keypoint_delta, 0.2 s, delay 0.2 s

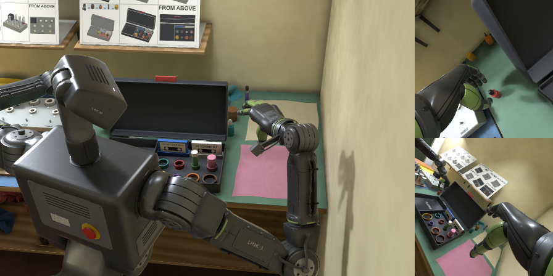R 85 842 1058, -25 83 49, -38 -55 74, 96, tips 15 -12 123, 21 106 124, 4 106 125, -13 107 122, -28 104 102. L -473 1046 1433, 0 100 -1, -31 0 -95, 41, tips 15 -19 124, 21 -75 125, 4 -75 125, -13 -76 122, -28 -77 109. Base. Camera 1953, -2 63 77, 100 4 0

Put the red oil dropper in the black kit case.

R500500500 L500528499502500505499500495t501497500i499501500m500500500r500501500l500501500 B500500500
